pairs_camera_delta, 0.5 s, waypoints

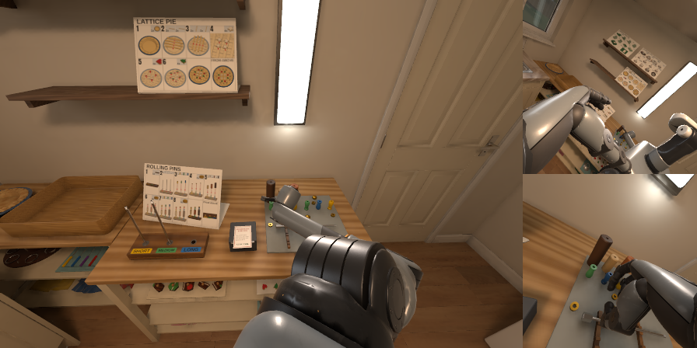R 88 169 876, -8 78 62, 23 -59 78, 10, tips 17 28 107, 26 65 109, 6 44 75, -13 40 66. L -243 188 -226, 67 -19 71, 72 40 -57, 96, tips 17 13 122, 29 -106 123, 6 -107 125, -18 -107 121. Base. Head -62 34. Camera 764, 0 -83 -56

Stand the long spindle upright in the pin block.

R: position x=+134 y=+70 z=+40 rotation rx=-2.5 ry=+0.3 rz=+4.2 grip=+1 thumb thumb_x=+0 thumb_y=+0 thumb_z=+0 index index_x=+0 index_y=+0 index_z=+0 middle middle_x=+0 middle_y=+0 middle_z=+0 ring ring_x=+0 ring_y=+0 ring_z=+0 | L: position x=+0 y=+0 z=+0 thumb thumb_x=+0 thumb_y=+0 thumb_z=+0 | base forward=+0 left=+0 turn_left=+0.0 | head pan=+0.1 tilt=+0.0
